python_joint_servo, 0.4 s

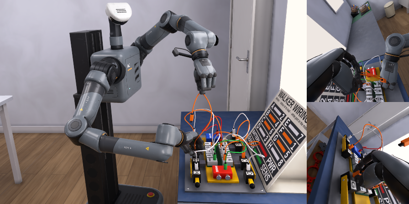R joints -10 53 4 94 -70 64 81, 476 -307 65, 38 23 -89, 20 92 33, 0, tips 15 44 121, 25 64 125, 6 54 123, -13 53 121. L joints 133 13 -117 63 -24 37 172, 504 -282 312, 0 0 -100, -52 85 0, 0, tips 18 -38 108, 24 -50 109, 6 -45 63, -14 -43 56. Torso joints 556. Base. Camera 609 -1358 623, -26 92 -30, 97 26 -5
right.servo_j([-0.174, 0.919, 0.062, 1.649, -1.224, 1.115, 1.412])
right.gripper.move(0.000)
right.move_thumb(0.015, 0.044, 0.121)
right.move_index(0.025, 0.064, 0.125)
right.move_middle(0.006, 0.054, 0.123)
right.move_ring(-0.013, 0.053, 0.121)
left.servo_j([2.317, 0.229, -2.050, 1.103, -0.420, 0.653, 3.007])
left.gripper.move(0.000)
left.move_thumb(0.018, -0.038, 0.108)
left.move_index(0.024, -0.050, 0.109)
left.move_middle(0.006, -0.045, 0.063)
left.move_ring(-0.014, -0.043, 0.056)
torso.move(0.556)
base.move(0.000, 0.000, 0.000)

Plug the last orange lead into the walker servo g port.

right.servo_j([-0.130, 0.916, 0.028, 1.584, -1.208, 1.170, 1.355])
right.move_thumb(0.021, 0.068, 0.109)
right.move_index(0.023, 0.043, 0.118)
right.move_middle(0.006, 0.048, 0.121)
left.servo_j([2.312, 0.222, -2.051, 1.090, -0.418, 0.659, 3.003])
left.move_thumb(0.019, -0.049, 0.102)
left.move_index(0.023, -0.040, 0.101)
left.move_ring(-0.013, -0.042, 0.056)
